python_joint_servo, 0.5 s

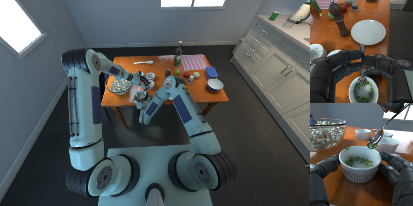R joints -13 85 13 106 48 -108 93, 677 91 782, 97 14 -21, 14 -99 0, 85, tips 0 -57 176, 15 52 178, -15 49 178. L joints -12 52 -20 90 51 54 -50, 703 23 897, 20 -72 -67, -96 -26 0, 0, tips 0 13 159, 15 -8 160, -15 -9 160. Torso joints 501. Camera 42 -3 1576, 56 -3 -82, -5 -100 0
right.servo_j([-0.227, 1.478, 0.224, 1.847, 0.833, -1.876, 1.631])
right.gripper.move(0.085)
right.move_thumb(0.000, -0.057, 0.176)
right.move_index(0.015, 0.052, 0.178)
right.move_middle(-0.015, 0.049, 0.178)
left.servo_j([-0.217, 0.913, -0.344, 1.573, 0.882, 0.950, -0.866])
left.gripper.move(0.000)
left.move_thumb(0.000, 0.013, 0.159)
left.move_index(0.015, -0.008, 0.160)
left.move_middle(-0.015, -0.009, 0.160)
torso.move(0.501)

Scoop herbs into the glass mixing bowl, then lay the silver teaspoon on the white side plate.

right.gripper.move(0.070)
right.move_thumb(0.000, -0.047, 0.176)
right.move_index(0.015, 0.044, 0.177)
right.move_middle(-0.015, 0.042, 0.177)
left.servo_j([0.002, 1.011, -0.204, 1.527, 0.927, 1.099, -1.101])
left.move_thumb(0.000, 0.010, 0.157)
left.move_index(0.015, -0.005, 0.158)
left.move_middle(-0.015, -0.007, 0.159)
